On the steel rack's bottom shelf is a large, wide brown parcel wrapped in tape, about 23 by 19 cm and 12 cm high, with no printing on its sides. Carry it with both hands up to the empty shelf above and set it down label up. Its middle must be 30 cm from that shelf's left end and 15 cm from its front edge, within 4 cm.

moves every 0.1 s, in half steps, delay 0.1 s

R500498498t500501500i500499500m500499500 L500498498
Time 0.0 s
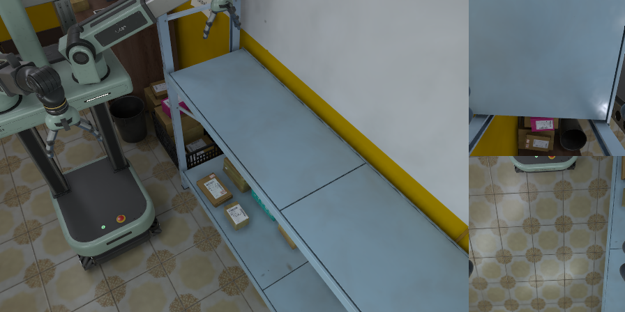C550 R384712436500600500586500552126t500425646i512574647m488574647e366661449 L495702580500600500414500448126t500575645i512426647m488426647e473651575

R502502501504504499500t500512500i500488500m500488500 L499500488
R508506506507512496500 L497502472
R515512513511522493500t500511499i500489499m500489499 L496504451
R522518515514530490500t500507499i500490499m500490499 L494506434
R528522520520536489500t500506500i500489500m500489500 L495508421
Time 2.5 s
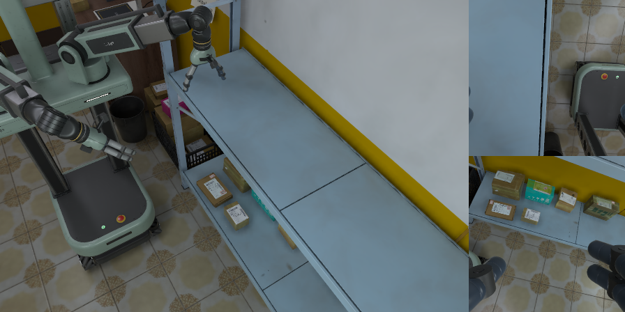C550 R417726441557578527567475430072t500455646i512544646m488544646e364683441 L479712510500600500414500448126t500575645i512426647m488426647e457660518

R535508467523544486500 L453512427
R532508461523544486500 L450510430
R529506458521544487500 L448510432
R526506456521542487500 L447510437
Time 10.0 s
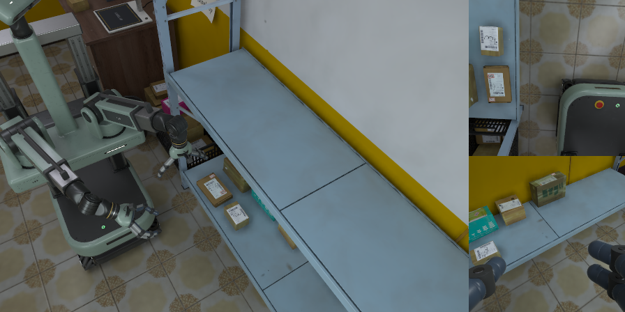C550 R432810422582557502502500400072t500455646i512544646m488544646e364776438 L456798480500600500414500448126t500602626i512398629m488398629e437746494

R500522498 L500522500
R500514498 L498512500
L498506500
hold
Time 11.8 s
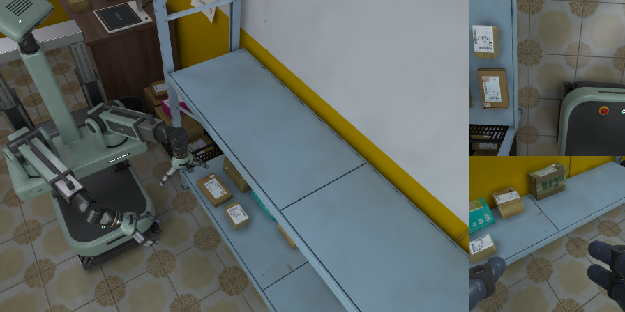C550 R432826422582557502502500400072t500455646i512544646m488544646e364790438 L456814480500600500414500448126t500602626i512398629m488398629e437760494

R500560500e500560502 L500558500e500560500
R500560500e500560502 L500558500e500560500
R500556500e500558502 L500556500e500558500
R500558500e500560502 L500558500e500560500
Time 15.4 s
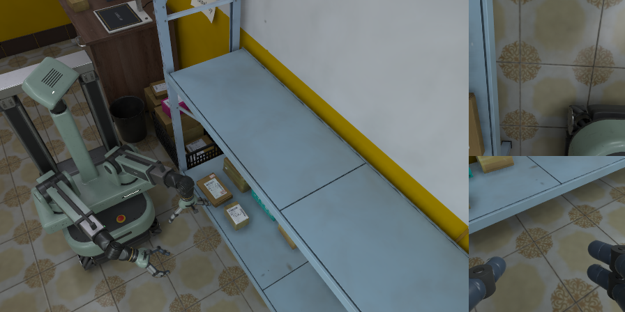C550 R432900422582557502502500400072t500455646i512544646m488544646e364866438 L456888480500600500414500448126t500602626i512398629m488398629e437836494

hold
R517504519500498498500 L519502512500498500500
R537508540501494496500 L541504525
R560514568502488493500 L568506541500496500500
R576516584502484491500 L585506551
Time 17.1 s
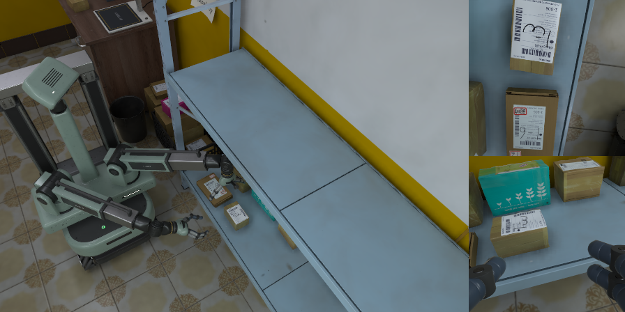C550 R472910478585541532533503406072t500455646i512544646m488544646e396882467 L503895519500600500419500442126t500602626i512398629m488398629e479840524

R549518640503480489500 L574522624502494500500
R545518641503480489500 L570524627
R541516640503480489500 L563530631501496498500
R536516639503482489500 L557534630501496498500
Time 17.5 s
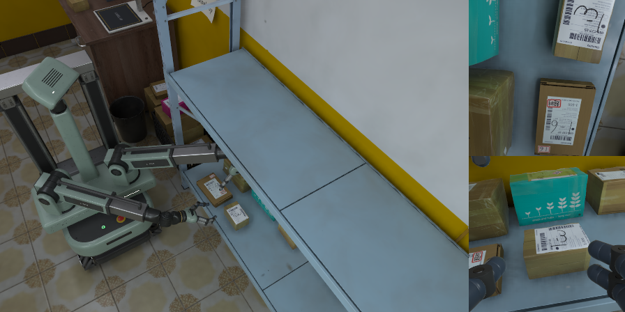C550 R480913500584536541543502410072t500455646i512544646m488544646e405887480 L515899538499600500420499439126t500602626i512398629m488398629e491843540

R529516633503484489500 L548538626
R522514624504484491500 L542542619500496500500
R517512613504486491500 L535540611500496500500
R515510603504486493500 L531536600
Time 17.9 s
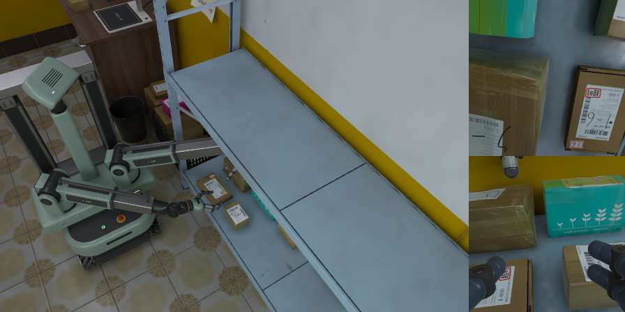C550 R485915521582530549551501414072t500455646i512544646m488544646e411892494 L523905558500600500422500438126t500602626i512398629m488398629e499848557

R512510592504488493500 L526532588501496498500
R511508580502490493500 L523528579
R508506568503492495500 L520524565
R508504556501492496500 L517520553502498500500
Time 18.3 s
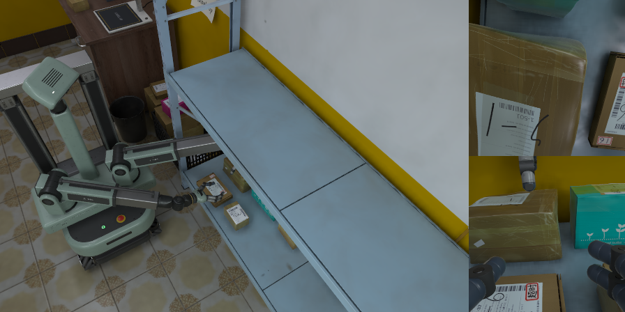C550 R487917537579526555557501418072t500455646i512544646m488544646e415896503 L528911573500600500423500436126t500602626i512398629m488398629e503852570

R505502536 L511512534
L505504519
hold
hold
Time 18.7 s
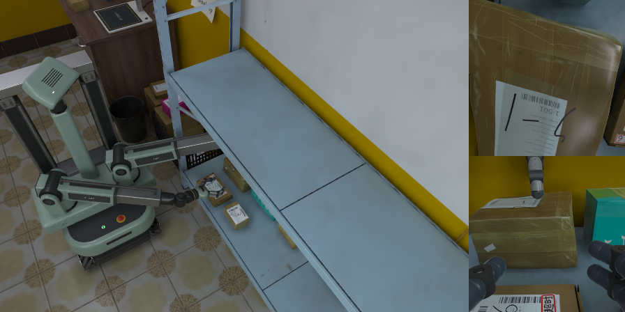C550 R488918544578525558560500420072t500455646i512544646m488544646e416897508 L530913580500600500423500436126t500602626i512398629m488398629e505855575

R500498500
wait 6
R506508509 L495500505t500498502i500501501m500501501
R515520519 L490506511500502500500t500492506i500506505m500506505
R522534532 L486514520t500498502i500502501m500502501
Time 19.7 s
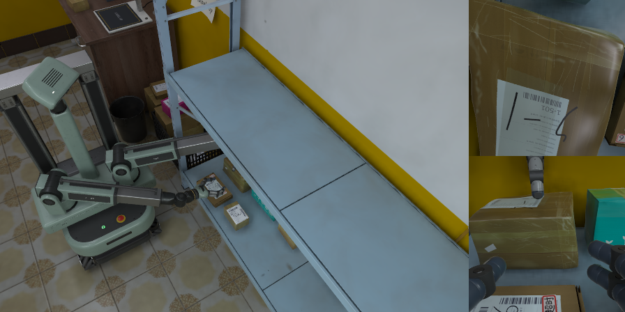C550 R489918544578524558560500420072t500455646i512544646m488544646e417898508 L530913580500600500423500436126t500601626i512398629m488398629e505855575

R528542538 L485520524500504500500t500491506i500508505m500508505
R526540539 L485530524t500500501i500502500m500502500
R523536534 L486540520t500495503i500502501m500502501
R518528524500502500500 L489544513t500489507i500507505m500507505
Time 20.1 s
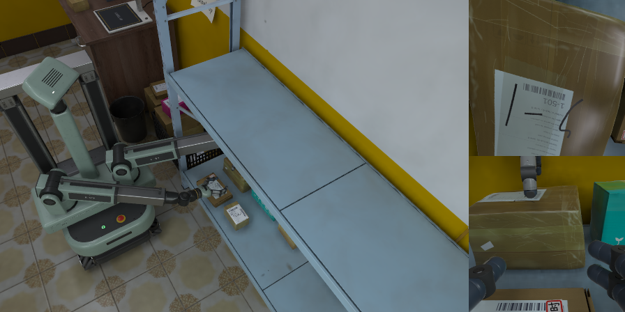C550 R493924550578524558560500420072t500455646i512544646m488544646e421903513 L528916583500600500422500437126t500594631i512405633m488405633e503857578

R513522519 L492542508t500502499i500499500m500499500
R510514516 L493536506
R509510510 L495528505t500508495i500496497m500496497
R506504507
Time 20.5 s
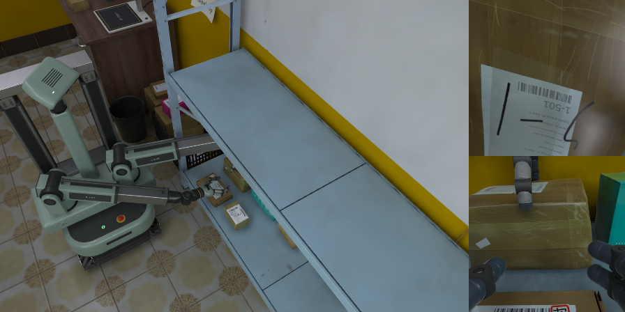C550 R495928553578524557559500419072t500455646i512544646m488544646e423907516 L527924585500600500422500437126t500594633i512405634m488405634e502863580

hold
hold
hold
L500502500
hold
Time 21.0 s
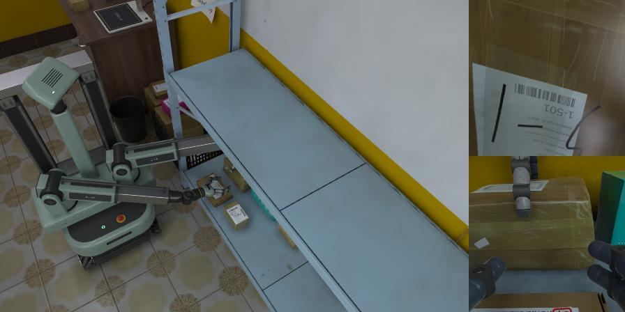C550 R496929554578524557559500419072t500455646i512544646m488544646e424907517 L526926586500600500422500437126t500597630i512403632m488403632e502865580

L500504500
hold
hold
hold
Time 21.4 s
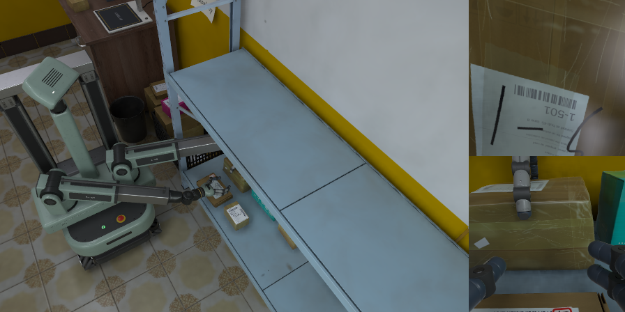C550 R496929554578525557559500419072t500455646i512544646m488544646e424907517 L526927586500600500422500437126t500597630i512403632m488403632e502866580

hold
Lt500494504i500505502m500505502
hold
L500496498t500495504i500505502m500505502
Lt500497503i500500501m500501500
Li500499500m500499500
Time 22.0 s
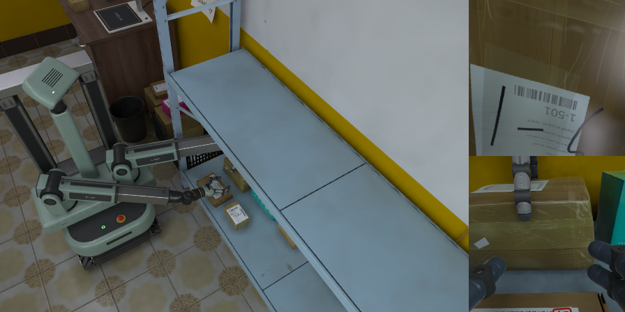C550 R496929554578525557559500419072t500455646i512544646m488544646e424907517 L526927586500600500422500437126t500592634i512408634m488408634e502866580

Lt500496503
Lt500495504i500499500
Lt500499500
Lt500496502i500504502m500505503
Lt500497501i500505503
L494498499500504500500t500497502i500504502m500505503
L485498499500508500500t500496502m500505503
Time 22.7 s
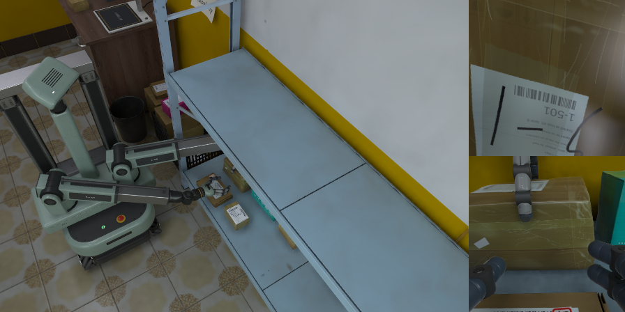C550 R496929554578524557559500419072t500455646i512544646m488544646e424907517 L526927586500600500422500437126t500588637i512407635m488408635e502866580

L473498498500514500500t500496503
L462498497500522500500t500495503i500504503m500506504
L456498496500526500500t500495503i500506504m500507504
L454498497500526500500t500493503i500507504m500508504
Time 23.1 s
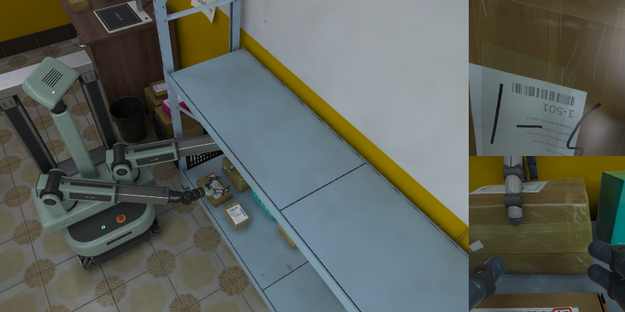C550 R496929554578524557559500419072t500455646i512544646m488544646e424907517 L523926585500600500418500443126t500587638i512407634m488408635e499866580

L458500498500524500500t500493504m500509505
L465500498500520500500t500492504i500508504
L475498498500514500500t500491505m500509505
Li500508504
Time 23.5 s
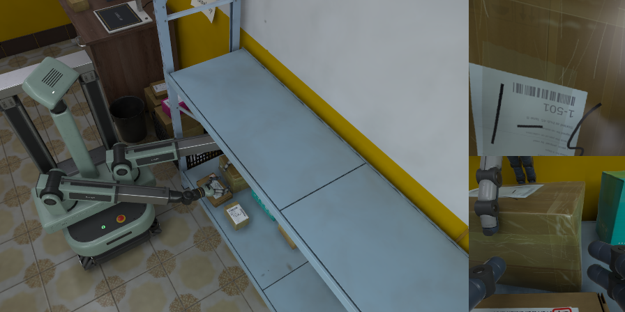C550 R496929554578524557559500419072t500455646i512544646m488544646e424907517 L517926585500600500411500454126t500586638i512409635m488410636e493866580

Lt500490505i500508505m500510505
hold
Lt500488506i500510506m500511506
hold
Lt500487506i500511506m500512506
R504500501 Lt500486507i500512507m500513507
R516502504500496500500
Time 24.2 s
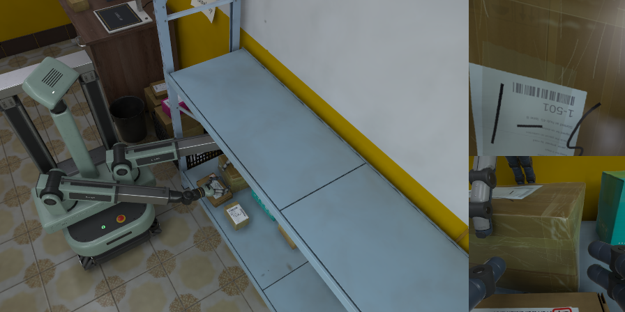C550 R496929554578524557559500419072t500455646i512544646m488544646e424907517 L515926585500600500410500456126t500585638i512409635m488410636e491866579

R527504510 Lt500485507i500513507m500514507
R536506514500494500500
R537506516 Lt500483507i500515507m500516507
R533506519502496500500
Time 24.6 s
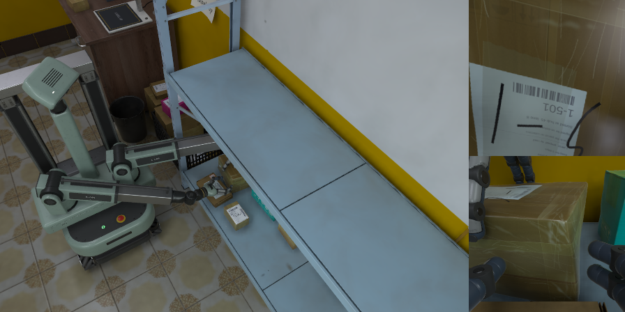C550 R500930556577525559561500421072t500455646i512544646m488544646e428908518 L515926585500600500410500456126t500585639i512409636m488411636e491866579

R527506518 Lt500481508i500516508m500517508
R520504516
R511502512500500500500 Lt500479508i500516508m500517508
R506500507
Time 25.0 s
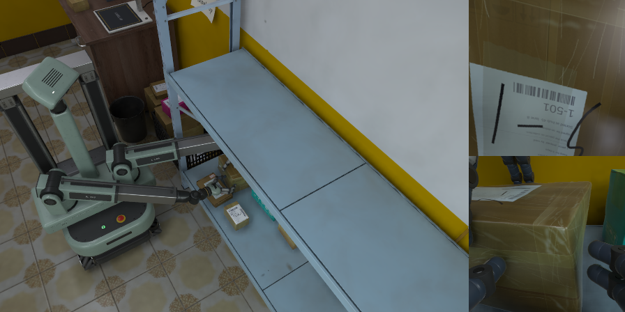C550 R504931558576524560562500421072t500455646i512544646m488544646e433910519 L515926585500600500410499456126t500585639i512410636m488412636e491866579

Lt500478509i500518509m500519509
hold
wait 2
R501490506t500512500i500488500m500488500 L496490501
R502478508 L493478504
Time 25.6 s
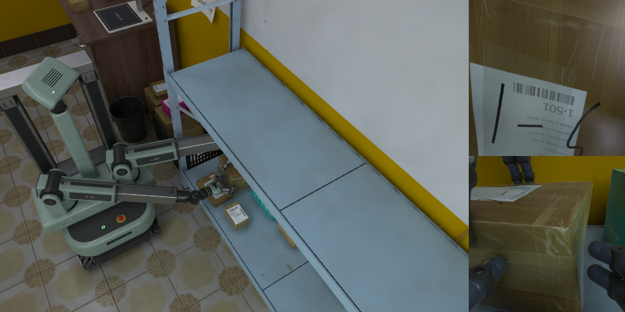C550 R504932559576524561562500422072t500455646i512544646m488544646e434910519 L515926585499600500410499456126t500585639i512411636m488412636e491866580

R499454513t500512500 L490456509
R498430517t500503500i500501500m500499500 L486432512
R495406522500500500500t500504499i500501499m500499499 L483404514
R493386522500498500500 L479384515500498498500t500481507i500520509m500521509
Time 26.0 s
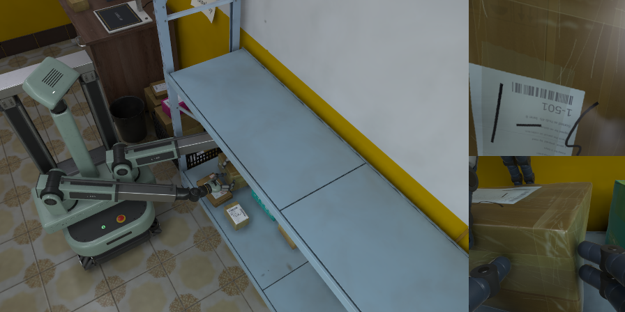C550 R504925560575525561563500422060t500459646i512535647m488536647e433906520 L514921587500600500411500455126t500583640i512410636m488411636e490862581

R489370515502496500500t500508499i500496499m500495499 L473368509500496500500
R485364498502496500500m500496500 L469360493500496500500
R476376463502498500500i500497500 L463372458500496500500
R469392425 L456390422
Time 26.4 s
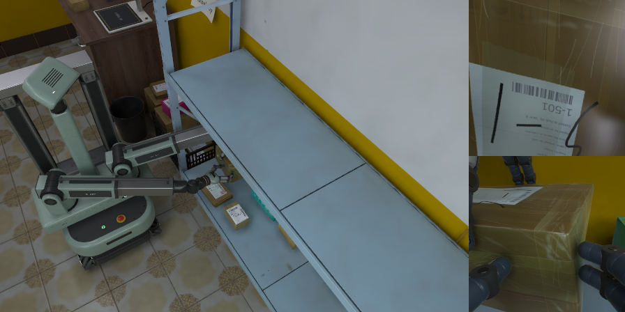C550 R501907562573525563565500424058t500460645i512534646m488536646e432891521 L511902588500600500412500453126t500583640i512410636m488411636e487848582

R464416394 L452412390
R462430378i500497500 L450426372
R460442370m500496500 L450436364
R459446368500502500500 L449442360
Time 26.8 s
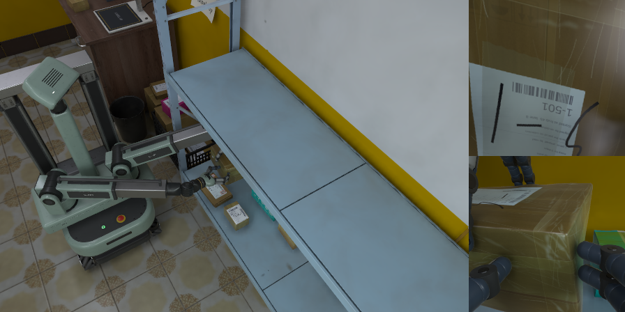C550 R495894546573525564566500425058t500460645i512534646m488535646e426878509 L504890573500600500412500452126t500583640i512410636m488411636e481836571

R458450364 L449446358
R458454364 L448450356
R456462363502502500500t500508500 L448456354t500482507i500521510m500522510
R456470363 L446464355500500500500
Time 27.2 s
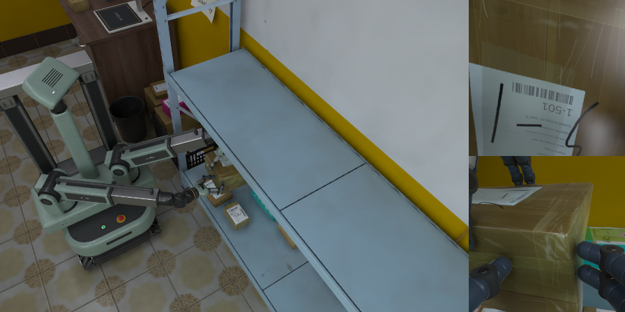C550 R488887525573525564566500425057t500460645i512534646m488535647e420872491 L497883552500600500412500452126t500583640i512410636m488411636e474831554

R454480361 L443474353
R454486361 L441482354
R450492362500502500500 L438488355
R444494365 L434490358
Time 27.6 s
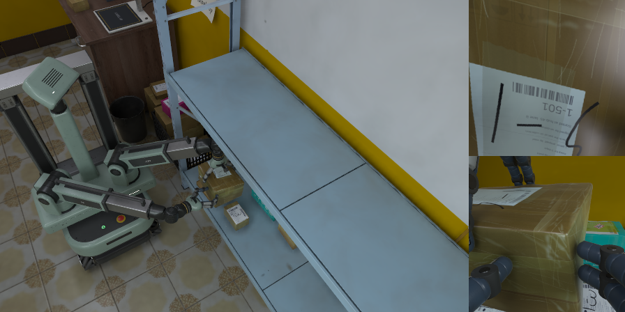C550 R480884503572524565567500425057t500461645i512534646m488535647e413869473 L490880530501600501413501451126t500583640i512410636m488412636e467828536

R437496369 L427490361
R428496376 L420490365
R424496383500502500500 L414490375
R422496392 L410490384t500483507
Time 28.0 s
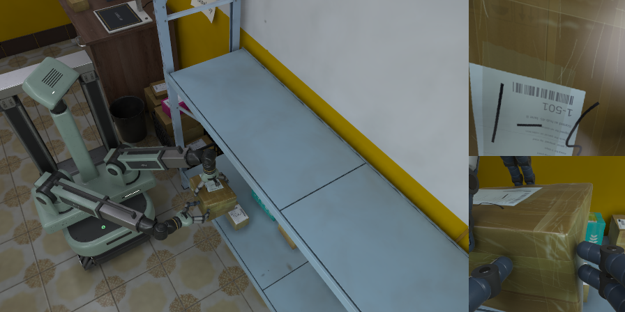C550 R470884482572524565567500426056t500461645i512534646m488535647e404869455 L479880509501600501413501451126t500584640i512410636m488412636e458828519

R424496401 L412490394
R429496412 L418492403499502502500
R438498423i500497500m500495499 L427492413
R444498431 L434492424
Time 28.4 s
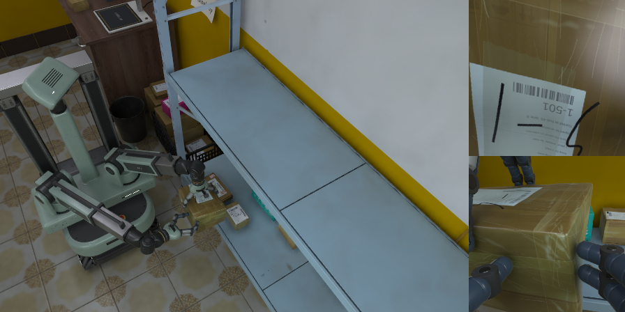C550 R458884466572525565567500426056t500461645i512534646m488535647e394869442 L467880494501600501413501450126t500584639i512411636m488412637e447829506

R453498442 L442490432498502500500
R461496452 L449490443
R476496469 L463490460
hold
